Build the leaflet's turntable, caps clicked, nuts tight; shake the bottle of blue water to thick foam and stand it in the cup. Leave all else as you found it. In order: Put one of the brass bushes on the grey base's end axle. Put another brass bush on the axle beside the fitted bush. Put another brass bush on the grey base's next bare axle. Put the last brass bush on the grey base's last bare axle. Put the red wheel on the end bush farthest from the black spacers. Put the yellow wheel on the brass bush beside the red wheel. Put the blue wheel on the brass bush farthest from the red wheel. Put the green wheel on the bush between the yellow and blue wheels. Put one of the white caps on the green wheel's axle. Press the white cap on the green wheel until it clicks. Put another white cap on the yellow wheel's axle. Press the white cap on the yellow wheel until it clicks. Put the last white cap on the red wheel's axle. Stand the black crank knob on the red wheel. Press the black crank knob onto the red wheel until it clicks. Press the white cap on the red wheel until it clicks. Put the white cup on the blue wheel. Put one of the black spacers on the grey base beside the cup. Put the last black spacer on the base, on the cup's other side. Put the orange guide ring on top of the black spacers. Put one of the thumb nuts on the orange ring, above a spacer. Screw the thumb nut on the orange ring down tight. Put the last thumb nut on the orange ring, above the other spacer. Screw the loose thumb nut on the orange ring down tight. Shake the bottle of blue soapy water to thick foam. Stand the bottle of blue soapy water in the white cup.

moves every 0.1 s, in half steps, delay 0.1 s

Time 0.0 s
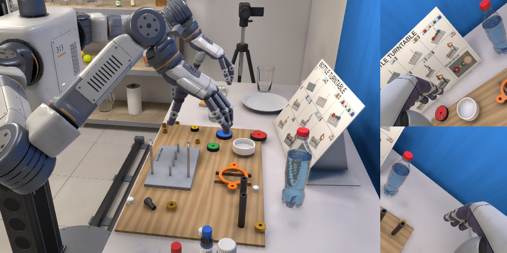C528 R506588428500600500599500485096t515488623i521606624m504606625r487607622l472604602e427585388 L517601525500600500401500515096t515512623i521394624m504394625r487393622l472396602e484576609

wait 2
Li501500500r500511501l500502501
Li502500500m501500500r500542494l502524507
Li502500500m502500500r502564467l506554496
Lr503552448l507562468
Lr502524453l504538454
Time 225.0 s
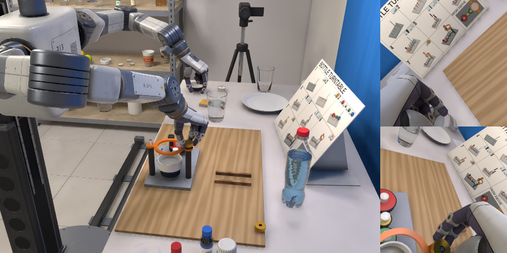C528 R500634486497600503579501562019t515530624i525563626m506565625r490542556l478542551e445554402 L508631581500600500404500529014t515474624i515432626m506457574r491460566l479461559e435580655

R502500499500596500500e526574513
R500500497500608500500
R500500497500616500500
R502500499500618500500i496484494r500501500e572508584
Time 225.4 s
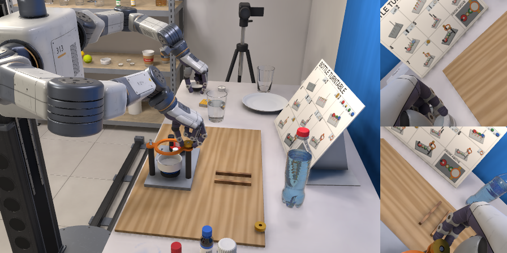C528 R500634486499600505600501498019t516530624i525563626m506565625r490542556l478542551e450567404 L508631581500600500404500528014t515474624i515432626m506457574r491460566l479461559e435581655

R502500499498620501500e573500600
R499500498498620501500e565494601
R499500498498616501500e552470601
R499500498497596500500e536452585
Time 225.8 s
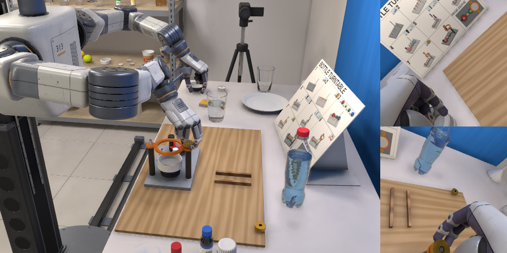C528 R500634486503600504566501425019t516530624i525563626m506564625r490543556l478542551e464568422 L508631581500600500404500529014t515474624i515432626m506457574r491460566l479461559e435580655

R499498498497572500500e521448564
R499498498498540501500
hold
hold
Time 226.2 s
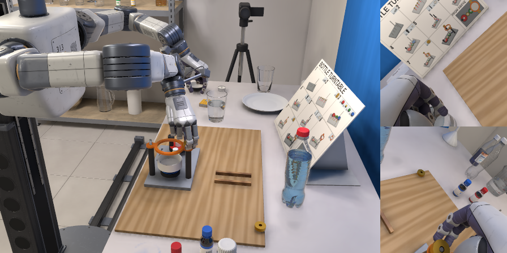C528 R500634486504600501528500404019t516529624i525563626m506564624r490543556l478542551e469560435 L508631581500600500404500529014t515474624i515432626m506457574r491460566l479461559e435580655

hold
R500500500500500500500
hold
hold
hold
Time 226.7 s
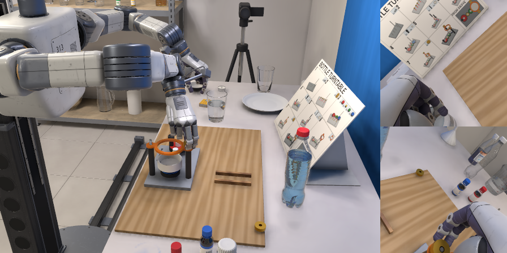C528 R500634486504600501528500404019t516529624i525563626m506564625r490543556l478542551e469560436 L508631581500600500404500529014t515474624i515432626m506457574r491460566l479461559e435580655

hold
R499500498500494500500t501513496i498492497m500495498
R498498497500486500500t500499500i500499500m500499500
R499498496500458500500t500498500i500502500m500502500
R500498497500428500500t499497500i500504500m500505500e478476455
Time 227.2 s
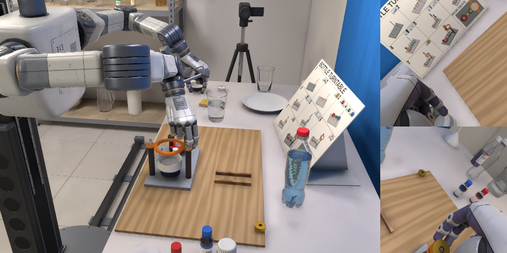C528 R500634486504600502532500405021t517528624i525564626m506564625r490543556l478542551e469560435 L508631581500600500404500529014t515474624i515432626m506457574r491460566l479461559e435580655

R500498497502402499500t499494500i500509500m500509500r500499502l500499501
R499500498500386500500t498494500i499507500m500506501r500500504l501497503e451476414
R500500500500376500500m500502501r500499503l501498505
R500500500500374500500t499499500r500498506e431488402
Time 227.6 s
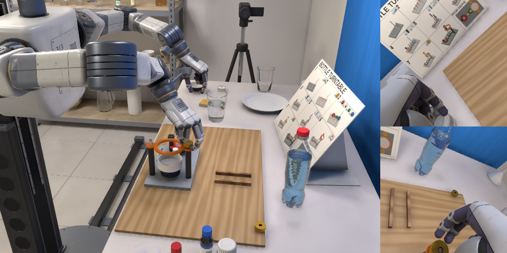C528 R500634486502600504581501441035t516522625i525571626m506572625r490542558l478540552e463556423 L508631581500600500404500529014t515474624i515432626m506457574r491460566l479461559e435580655

R500500500502380499500t500501500r500498505l500500502
R500498500502386499500r500499504l500501503e437488432
R500500500503404500500r500500502
R503498500503428500500r500500502l500500503e475470486
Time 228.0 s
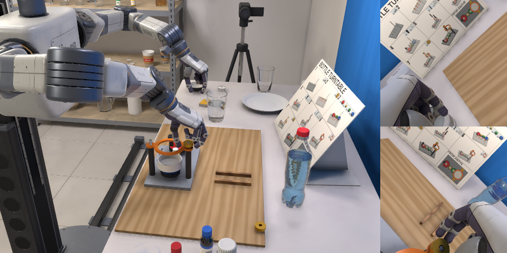C528 R500634486498600504598501522035t515521625i524572626m506571626r490540564l478539556e450554406 L508631581500600500404500529014t515474624i515432626m506457574r491460566l479461559e435580655

R503500500502442499500e488462504
R501498502500448500500
R500498500500450500500e498486504
R503498500500448500500e497528485
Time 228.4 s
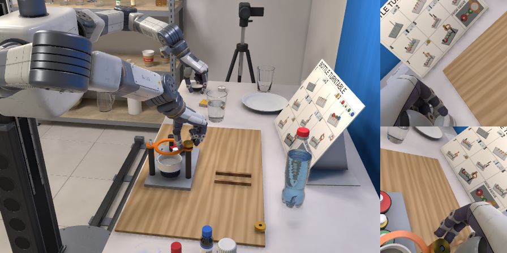C528 R500634486496600503578501562035t515522625i524572626m506571626r490540566l478539559e446547405 L508632581500600500404500528014t515474624i515432626m506457574r491460566l479461559e435580655

R502502499502446499500e496570471
R502502499502446499500e500590473
R500500500500446500500
R500500500500440500500
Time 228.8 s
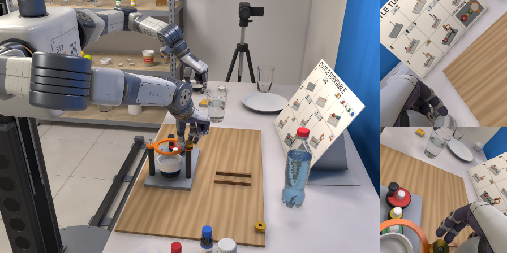C528 R500633486496600502551500586035t515522625i524572626m506571626r490540566l478539559e446557401 L508631581500600500404500529014t515474624i515432626m506457574r491460566l479461559e435580655

R498500501500424500500
R500502500500408500500
R501502502500394500500
R501500502500384500500e565528574
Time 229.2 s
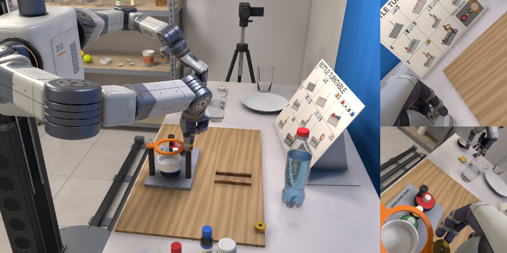C528 R500633486495600499502501600035t515522625i524572626m506571626r490540566l478539559e451569404 L508631581500600500404500528014t515474624i515432626m506457574r491460566l479461559e435580655

R500500503500376500500
R500500503500374500500e564504597
R498500501500388500500
R500498500497412500500
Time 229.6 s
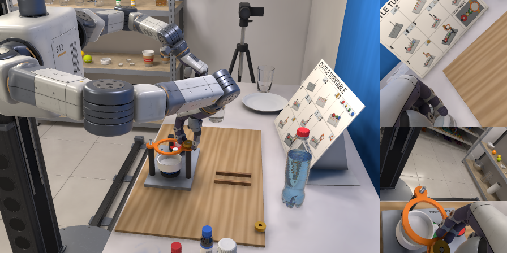C528 R500634486497600497427500568035t515522625i524572626m506571626r490540566l478539559e463574420 L508631581500600500404500528014t515474624i515432626m506457574r491460566l479461559e435580655

R499500498497444500500
hold
hold
R502500499
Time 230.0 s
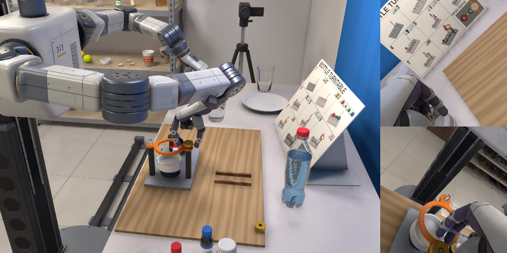C528 R500633486498600496405500532035t515522625i524572626m506571626r490540566l478539559e468574430 L508631581500600500404500529014t515474624i515432626m506457574r491460566l479461559e435580655

hold
Rt500506500i500494500m500494500
hold
Ri500494500m500494500
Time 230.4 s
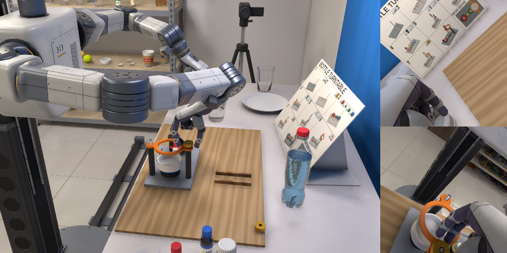C528 R500633486499600496405500532033t515523625i524571626m506570626r490540566l478539559e468574430 L508631581500600500404500529014t515474624i515432626m506457574r491460566l479461559e435580655

R500500500500502500500t500505500i500494500m500494500e498492497
R500500500500508500500t500500499i500494500m500499500
R500500500500518500500i500494500m500500499
R500502500500534500500t500508498i499496499m500494498l501500500
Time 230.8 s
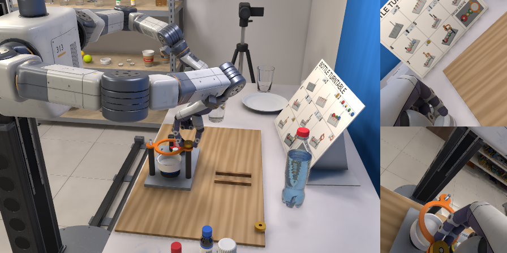C528 R500633486499600495406500534023t515527625i524564626m506565627r490540566l478539559e468573430 L508631581500600500404500529014t515474624i515432626m506457574r491460566l479461559e435580655

R502502499500566500500t501518496i498494497m500490496r500500497l501500498e476498449
R502500499500594500500t502518496i498494497
R500500497500610500500t503519495i498492497m500490496r500500497l501500497
R500500497502618499500t503520494i498490497m499489496r500500497e432490408
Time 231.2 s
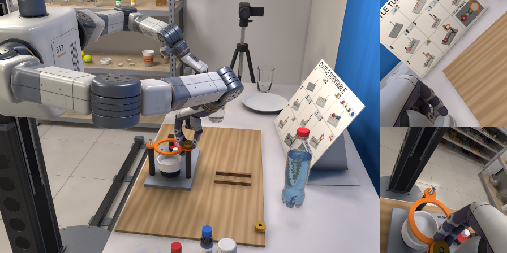C528 R500633486497600496428501569021t515528624i524563625m506564626r490540564l479539558e463573421 L508632581500600500404500529014t515474624i515432626m506457574r491460566l479461559e435580655

R500500497502620499500t503523492i498488496m499487495l501500498
R500500497502614499500t503525491i498487495m499486494r500500497l500500498e436462430
R502500499500600500500r500500497l500500498e454448456
R502500499500586500500l500500498e465432475
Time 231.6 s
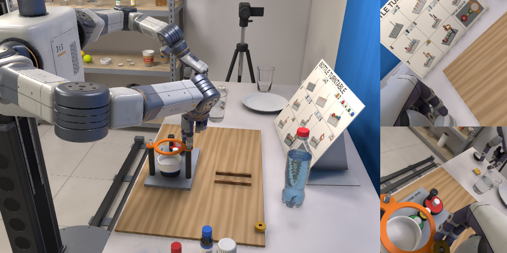C528 R500634486495600499501501600019t515530624i524563625m505564626r490540561l479539555e451569404 L508631581500600500404500528014t515474624i515432626m506457574r491460566l479461559e435580655

R502500499499574498500r500501497l500501498
R500500497500552497500
R500500500500532500500
R502500499501522502500r500501499l500501499
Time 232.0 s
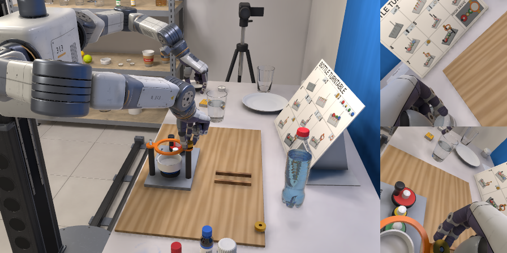C528 R500634486496600501550501587019t515530624i525563625m505564625r490541558l479540552e446557402 L508631581500600500404500528014t515474624i515432626m506457574r491460566l479461559e435581655

R502500499500520500500
R499500498500520500500
R499500498500518500500i497486496r499501499l500501499
R500500497500518500500e499500498
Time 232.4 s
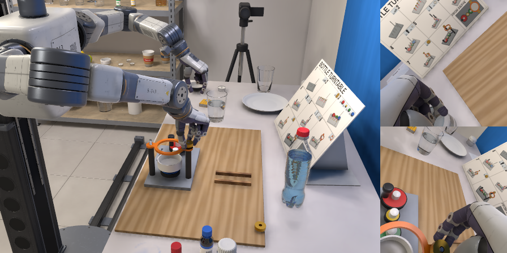C528 R500634486496600503563500578019t515530624i525563625m505564625r490542557l478541552e446553403 L508631581500600500404500529014t515474624i515432626m506457574r491460566l479461559e435581655

R499500498500520500500
R500500500500520500500e499512496
R500500500498520501500
R499500498500518500500e498518494
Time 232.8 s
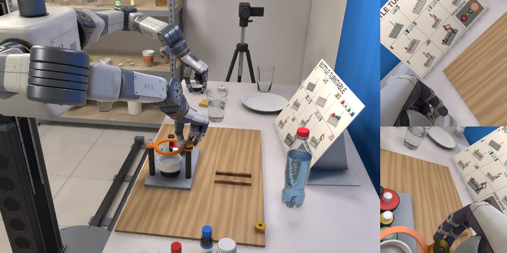C528 R500634486497600503572500569019t515530624i525563626m505564625r490542556l478542551e446553402 L508631581500600500404500529014t515474624i515432626m506457574r491460566l479461559e435580655

R499500498500520500500e497524490
R499502498498542501500e503544490
R499502498498570501500
R499500498500590500500
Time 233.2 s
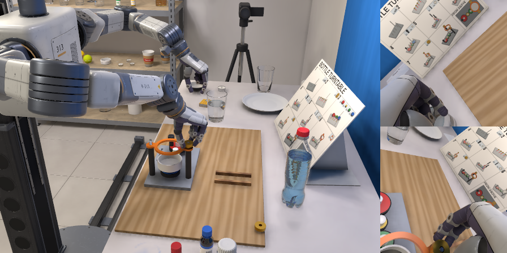C528 R500634486497600503584501555019t515530624i525563626m505564625r490542556l478542551e446558401 L508631581500600500404500529014t515474624i515432626m506457574r491460566l479461559e435580655

R499500498500604500500
R499502498500614500500e565512571
R499502498499620498500
R499500498497622500500e571512597
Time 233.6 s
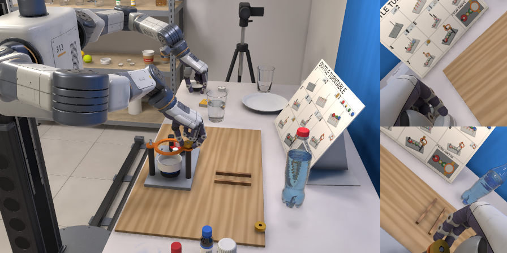C528 R500634486500600505599501488019t515530624i525563626m505564625r490542556l478542551e454564408 L508631581500600500404500528014t515474624i515432626m506457574r491460566l479461559e435580655

R499500498498620501500e561514596
R499500498498614501500e550492595
R499500498498594501500e533462582
R499500498498572501500e521452564
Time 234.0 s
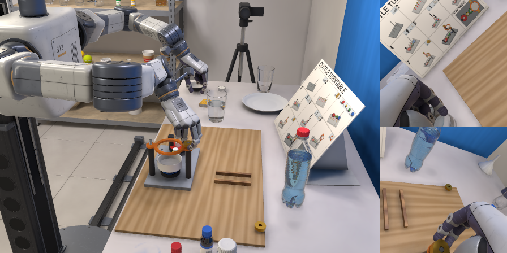C528 R500634486503600504558501419019t516529624i525563626m505564625r490542556l478542551e466565427 L508631581500600500404500529014t515474624i515432626m506457574r491460566l479461559e435580655

R499500498500538500500
R499500498500514500500
hold
Rt501524491i497485494m501488495r500501500
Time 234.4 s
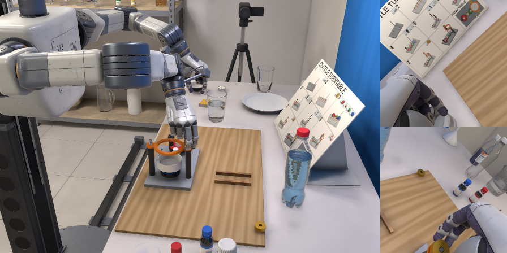C528 R500634486504600502528500404019t516529624i525563626m505564625r490542556l478542551e469559436 L508631581500600500404500529014t515474624i515432626m506457574r491460566l479461559e435580655

Rt501522492i497487495m500489496
R499500498500496500500t500510497i498494498m500495498
R499500498500492500500t501500500i500501500m499500500r500499500
R499500498500468500500t500498500i500503500m500503500e491486484
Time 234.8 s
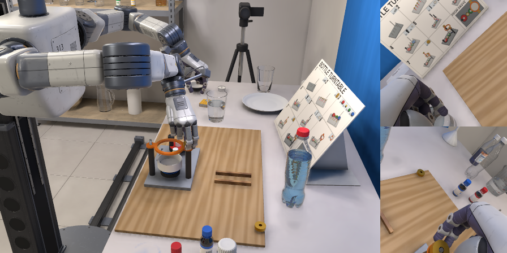C528 R500634486504600502529500404020t516528624i524563625m505564625r490543556l478542551e469559436 L508631581500600500404500529014t515474624i515432626m506457574r491460566l479461559e435580655

R499500498500436500500t500496500i500505500m500505500
R499498498500406500500t499493500i500509500m500508500r500499502l500499501e469474439
R500498497502388499500t499493500i500507500m501506500r500499506l501498505e455474419
R502498499503378500500t499497500m501503500r500499506l500498504
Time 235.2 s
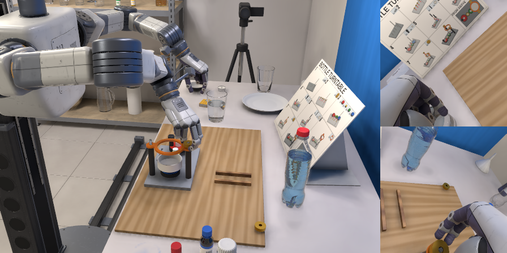C528 R500634486503600503570500429033t516523624i524570626m505570626r490541557l478541551e466556429 L508631581500600500404500529014t515474624i515432626m506457574r491460566l479461559e435580655

R500500500500374500500t499500500i499500500r500499503l501498504e432488401
R500500500500378500500t500502500r500500502l501499504
R500498500502384499500r500500502l501499504e436490430
R503496500502402499500t500501500r500500502l500500503
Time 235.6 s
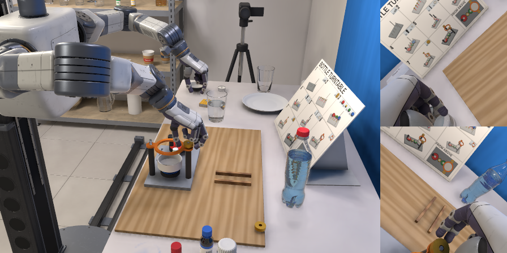C528 R500634486498600504600501507036t515521624i524572626m506572625r490540562l479539557e454553411 L508631581500600500404500528014t515474624i515432626m506457574r491460566l479461559e435580655

R503498500502424499500r500500502
R503500500503442500500r500500502e485468496
R500500500503450500500r500500502
R502498499502452499500
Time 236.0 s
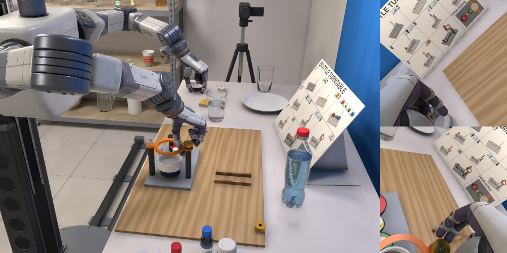C528 R500634486496600503583501555035t515522624i524571626m506572625r490540565l478539559e447549405 L508631581500600500404500529014t515474624i515432626m506457574r491460566l479461559e435580655

R503500500500452500500e500500500
R503500500500450500500e499542481
R500500500500448500500e497578468
R499500498500448500500e500592473
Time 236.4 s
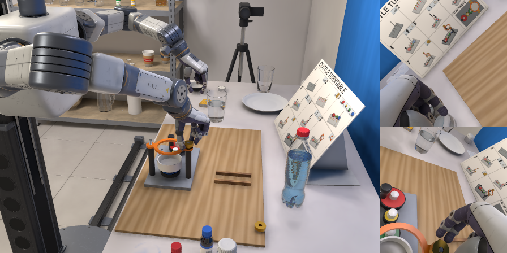C528 R500634486496600502560501580035t515522624i524571626m506572625r490540566l478539559e447549405 L508631581500600500404500529014t515474624i515432626m506457574r491460566l479461559e435580655

R499500498500446500500
R500500500500436500500
R501500502500420500500
R500502503500404500500e542546539
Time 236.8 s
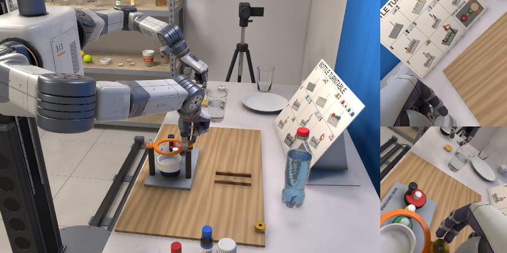C528 R500633486495600500522501598035t515522624i524571626m506572625r490540566l478539559e448564401 L508631581500600500404500529014t515474624i515432626m506457574r491460566l479461559e435580655

R501502502502390499500
R501500502502380499500e564526580
R500500503500376500500
R500500503498380501500e561502596
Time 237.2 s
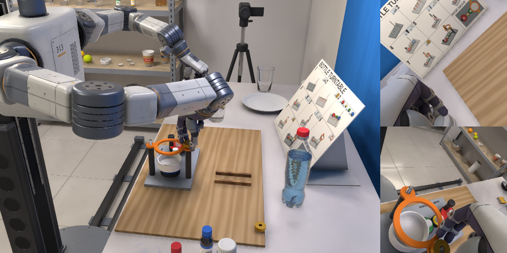C528 R500633486496600498447500585035t515522624i524571626m506572625r490540566l478539559e458573412 L508631581500600500404500528014t515474624i515432626m506457574r491460566l479461559e435580655

R498500501498396501500
R500500500497420500500
R500500497499454498500
hold
